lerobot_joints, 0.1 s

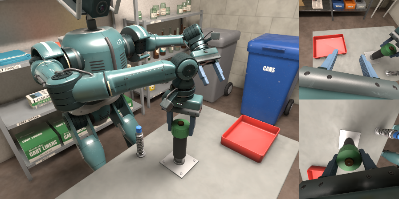R joints 94 13 -86 72 -87 96 -52, 526 -33 151, 0 0 -100, -93 -36 0, 57. L joints 84 61 -67 123 -113 70 40, 508 188 239, 68 -28 -68, -39 -92 -1, 60. Torso joints 327. Base. Camera 805 -431 537, -63 60 -50, 71 70 -4
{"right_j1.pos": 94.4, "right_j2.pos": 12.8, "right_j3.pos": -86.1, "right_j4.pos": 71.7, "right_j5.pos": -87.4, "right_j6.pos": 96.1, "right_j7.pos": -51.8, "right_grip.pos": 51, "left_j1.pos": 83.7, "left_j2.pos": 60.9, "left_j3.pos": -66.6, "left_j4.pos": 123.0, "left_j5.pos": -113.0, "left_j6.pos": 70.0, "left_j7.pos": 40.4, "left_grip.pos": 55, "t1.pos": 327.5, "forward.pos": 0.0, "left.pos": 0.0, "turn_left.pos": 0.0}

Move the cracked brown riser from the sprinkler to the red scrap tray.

{"right_j1.pos": 94.3, "right_j2.pos": 12.8, "right_j3.pos": -85.6, "right_j4.pos": 71.6, "right_j5.pos": -87.7, "right_j6.pos": 96.5, "right_j7.pos": -79.8, "right_grip.pos": 43, "left_j1.pos": 83.6, "left_j2.pos": 60.9, "left_j3.pos": -66.6, "left_j4.pos": 123.1, "left_j5.pos": -113.0, "left_j6.pos": 70.0, "left_j7.pos": 40.5, "left_grip.pos": 55, "t1.pos": 327.6, "forward.pos": 0.0, "left.pos": 0.0, "turn_left.pos": 0.0}
